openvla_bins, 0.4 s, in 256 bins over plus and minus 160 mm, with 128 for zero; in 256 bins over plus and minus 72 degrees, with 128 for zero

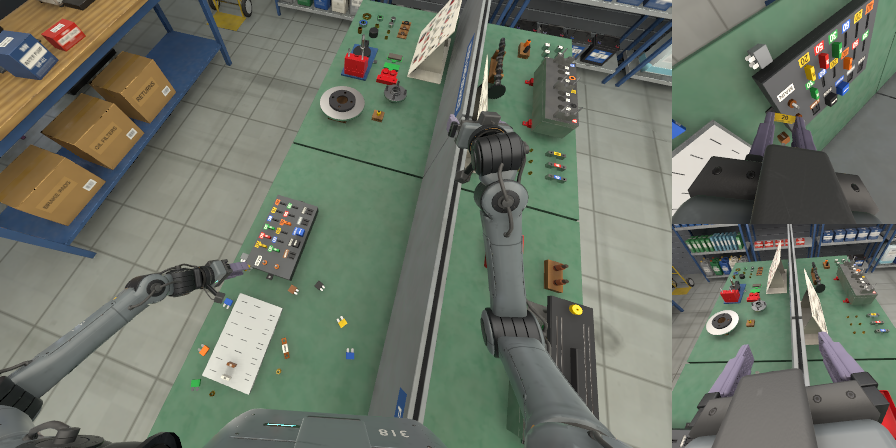R 343 -252 593, 23 -61 76, 97 17 -17, 94. L -340 161 853, 49 -2 87, 68 -62 -40, 28. Base. Camera 974, 0 -36 -93

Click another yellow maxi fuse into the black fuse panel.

128 128 128 128 128 128 255 185 63 153 166 105 176 0 128 128 128
